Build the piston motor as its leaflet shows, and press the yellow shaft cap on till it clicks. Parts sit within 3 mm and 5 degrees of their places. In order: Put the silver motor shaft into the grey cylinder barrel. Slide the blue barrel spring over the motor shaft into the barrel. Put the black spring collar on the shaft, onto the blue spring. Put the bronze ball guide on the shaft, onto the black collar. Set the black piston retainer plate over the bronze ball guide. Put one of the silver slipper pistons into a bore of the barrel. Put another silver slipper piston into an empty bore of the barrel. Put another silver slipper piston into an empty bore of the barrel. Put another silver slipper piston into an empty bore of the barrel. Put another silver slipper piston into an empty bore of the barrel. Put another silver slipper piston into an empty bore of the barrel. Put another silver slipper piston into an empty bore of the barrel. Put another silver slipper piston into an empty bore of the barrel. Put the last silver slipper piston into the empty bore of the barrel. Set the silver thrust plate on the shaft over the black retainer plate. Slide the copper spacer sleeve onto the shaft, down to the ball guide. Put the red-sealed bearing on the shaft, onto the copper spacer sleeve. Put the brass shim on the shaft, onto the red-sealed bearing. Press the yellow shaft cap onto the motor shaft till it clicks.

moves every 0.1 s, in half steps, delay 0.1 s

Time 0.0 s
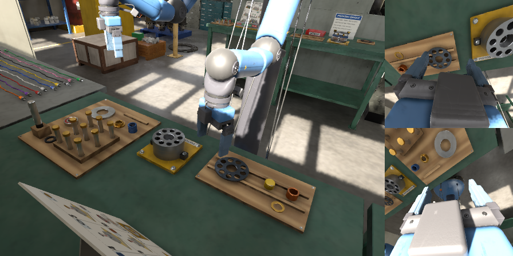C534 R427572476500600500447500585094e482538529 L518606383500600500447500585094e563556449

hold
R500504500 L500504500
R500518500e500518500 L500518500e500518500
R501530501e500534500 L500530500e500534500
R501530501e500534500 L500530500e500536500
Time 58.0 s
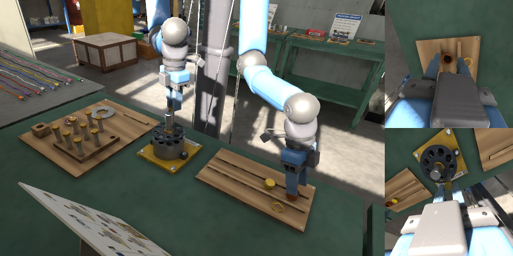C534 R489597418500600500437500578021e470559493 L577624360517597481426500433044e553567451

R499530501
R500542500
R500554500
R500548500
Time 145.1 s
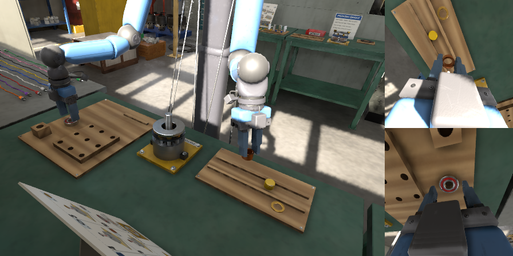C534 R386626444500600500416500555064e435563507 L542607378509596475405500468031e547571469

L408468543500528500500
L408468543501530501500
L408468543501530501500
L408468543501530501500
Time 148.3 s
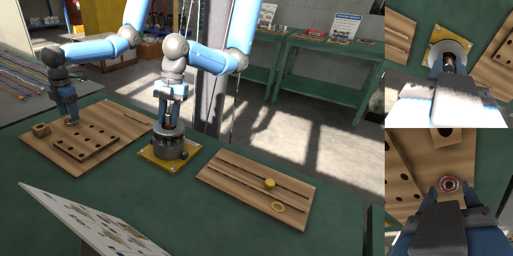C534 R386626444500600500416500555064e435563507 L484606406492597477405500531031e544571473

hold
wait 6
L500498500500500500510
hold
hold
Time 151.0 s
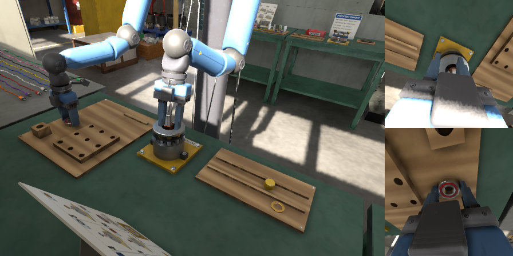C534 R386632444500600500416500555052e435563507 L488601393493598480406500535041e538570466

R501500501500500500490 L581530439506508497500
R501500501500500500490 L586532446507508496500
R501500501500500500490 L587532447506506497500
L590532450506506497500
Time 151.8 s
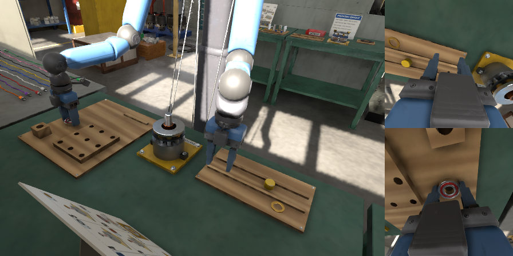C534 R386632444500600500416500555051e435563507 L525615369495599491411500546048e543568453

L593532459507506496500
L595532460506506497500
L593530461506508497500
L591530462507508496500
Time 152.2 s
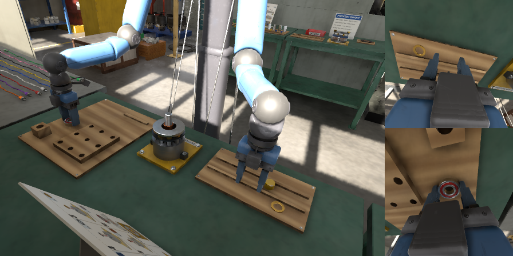C534 R386632444500600500416500555051e435563507 L546623360497600496414500551048e548565443

L585530465507508496500
L564524475
L540516483500502497500
L518506492
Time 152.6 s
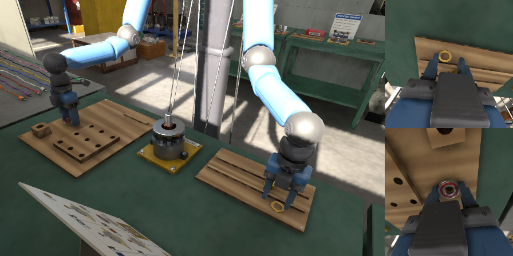C534 R386632444500600500416500555051e435563507 L562629353499600500416499555048e554559432

hold
hold
hold
R500484500
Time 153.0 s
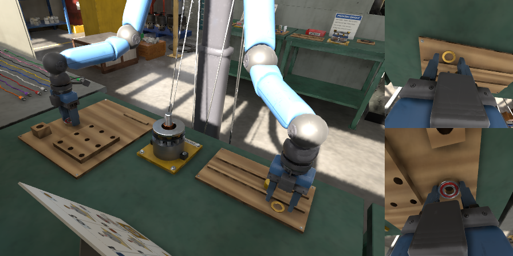C534 R386632444500600500416500555051e435563507 L563629352500600500416500555048e554558431

R503468497 L500500500
R518456492
R541448486
R564450478
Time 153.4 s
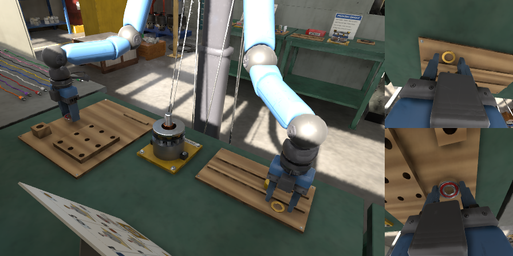C534 R389625443500600500416500555051e436563507 L563629352500600500416500555048e554558431

R584456472
R592462469
R591466467
R591468467
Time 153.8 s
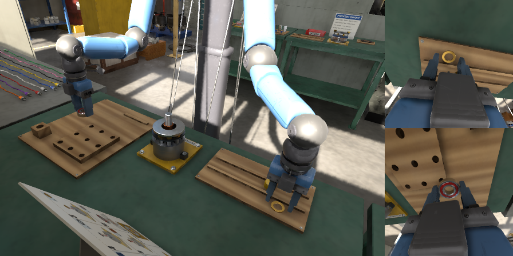C534 R407616436500600500416500555051e442565507 L563629352500600500416500555048e554558431

R592468469
R592466469
R592466469
R594466467
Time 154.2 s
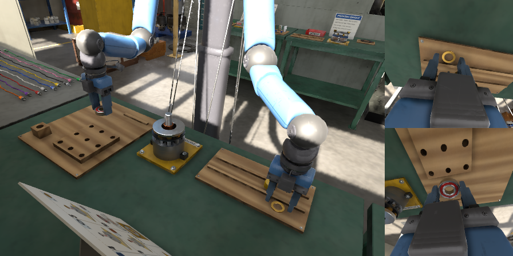C534 R424610430500600500416500555051e448565505 L563629352500600500416500555048e554558431

R594468467
R591468467
R591468467
R592466469
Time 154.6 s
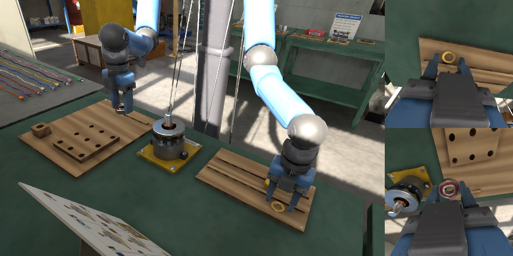C534 R445603422500600500416500555051e454563499 L563629352500600500416500555048e554558431

R592466469
R592466469
R592468469
R589476469
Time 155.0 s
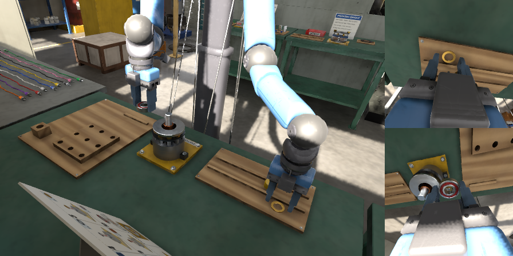C534 R467595414500600500416500555051e461559491 L563629352500600500416500555048e554558431

R585484470
R564494478
R539500487
R517502494
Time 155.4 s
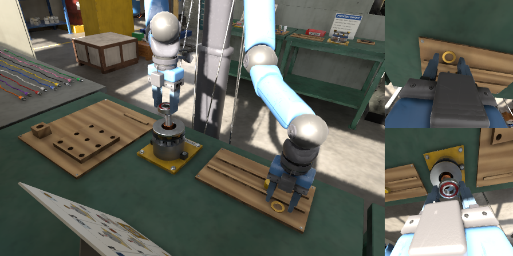C534 R484592408500600500416500555051e469554484 L564629352500600500416500555048e554558431

hold
hold
hold
R501504501499500501500
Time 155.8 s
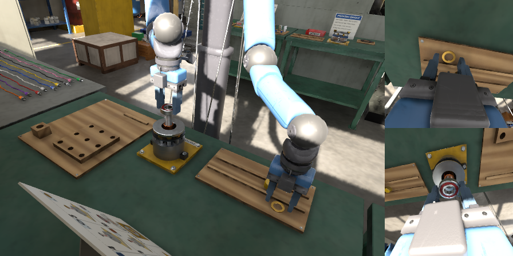C534 R485593407500600500416500555051e470553483 L563629352500600500416500555048e554558431

R501508501
R500514500
R499520501
R499526501
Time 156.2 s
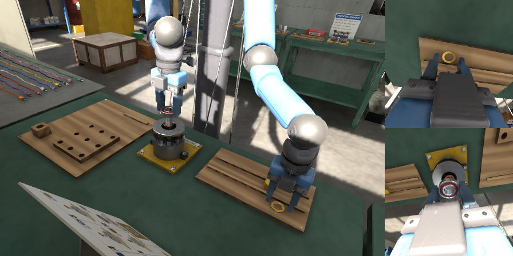C534 R485595407500600500416500555051e470554484 L563629352500600500416500555048e554558431

R499530501
R500538503
R499546504
R499550504
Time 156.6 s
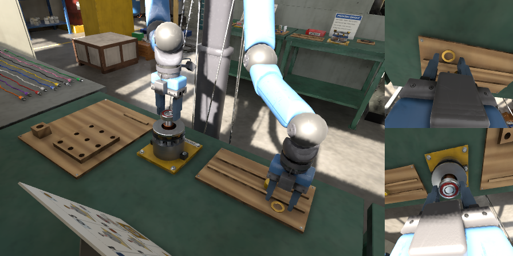C534 R485599407500600498416501555051e469554485 L563629353500600499416500555048e554558431

R499548504
R499544504
R499538504
R499530504
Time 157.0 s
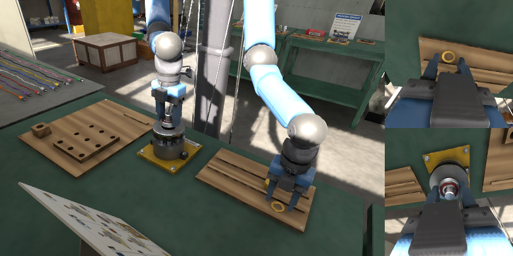C534 R485604407500600499416500555051e469555486 L563629352500600500416500555048e554558431

hold
hold
hold
R499512504
R499502504
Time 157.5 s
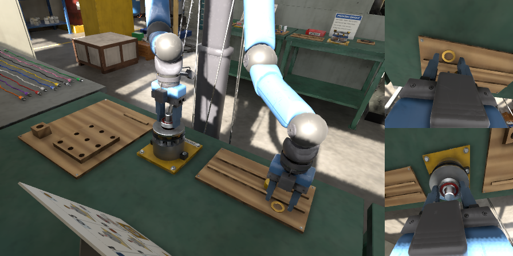C534 R485605407500600498416500555051e469555486 L563629352500600500416500555048e554558431

R500500503
R500500503503500500510
R502500504500500500509
hold
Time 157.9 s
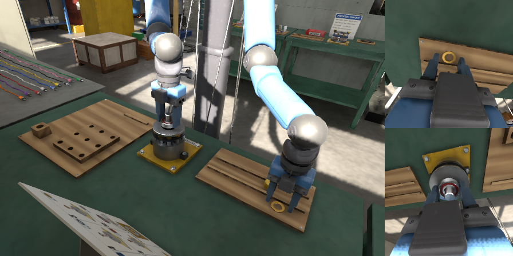C534 R485605407500600499416500555051e469555486 L563629352500600500416500555048e554558431

R500500503
hold
hold
hold
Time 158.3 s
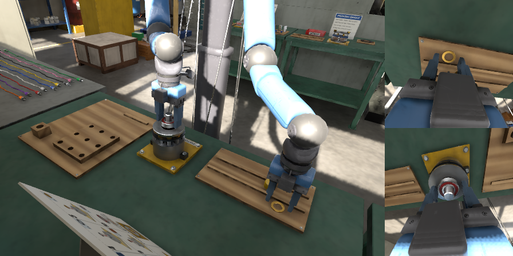C534 R485605408500600499416500555060e469555486 L563629352500600500416500555048e554558431

hold
R500484500 L500508500
R499468501 L500516500
R493454504 L500518500
R483448512 L500518500500500500460
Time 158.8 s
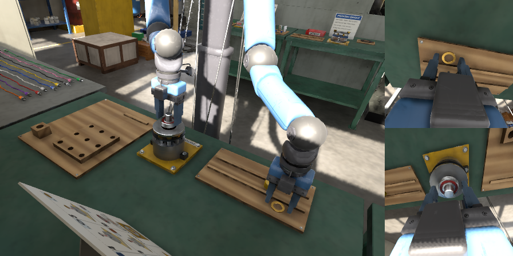C534 R485601408500600499416500555060e469555486 L563631352500600500416500555048e554558430

R466462528499500501500 L499510501500500500460
R448484544496500502500 L499502501500500500460
R433498555493500502500 L499500501500500500461
R423502559492500500500
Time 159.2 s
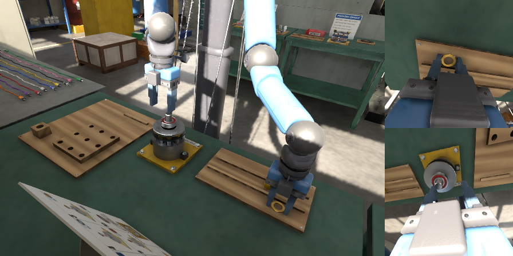C534 R478593414499600497416501555060e466558491 L563633352500600500416500555035e554557430

R420504562490500502500
R423504562490500502500
R423502562493500502500
R423502562494500503500
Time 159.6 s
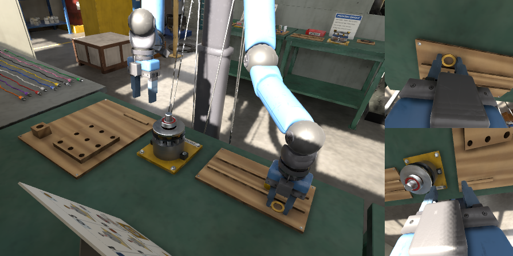C534 R461594427499599489416505554060e460566507 L563633352500600500416500555034e554557430

R426504559
R430504555497500503500
R448502541
R467502527
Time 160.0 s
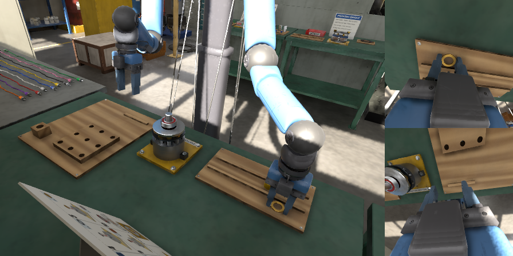C534 R445594441497599486416506554060e456570521 L563633352500600500416500555034e554557430

R485502510
hold
hold
hold
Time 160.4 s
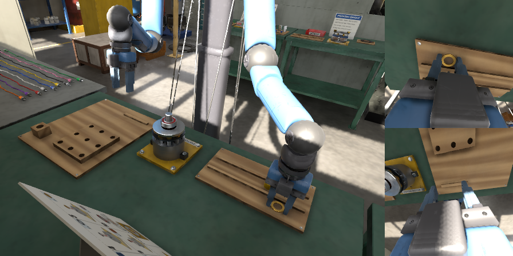C534 R440595444497599486416505554060e456571524 L563633352500600500416500555034e554557430

L500486500
L497468503
L482454513
L463448525499500501500
